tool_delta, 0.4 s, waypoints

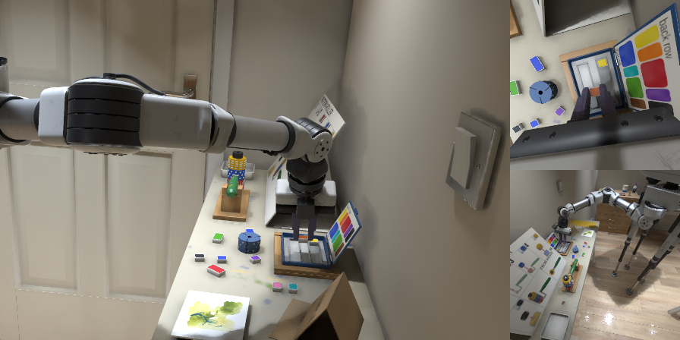R 133 404 870, 10 94 32, 99 -8 -9, 18. Base. Camera 464, 3 31 95, 100 -9 0

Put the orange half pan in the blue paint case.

R525528523499501494482 B500500500
